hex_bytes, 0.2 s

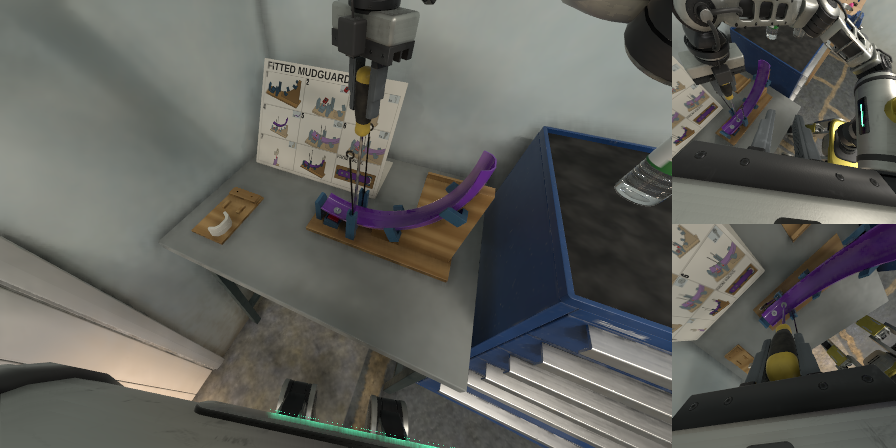R 46 183 395, -1 100 0, 63 0 -78, 29. L -95 6 246, 78 63 -7, -5 -6 -100, 25. Base. Head 9 51. Camera 1265, 0 78 63, 100 0 0

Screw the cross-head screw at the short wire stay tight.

7FC7F98028067FED94D32800800800800800800C53800800800800800
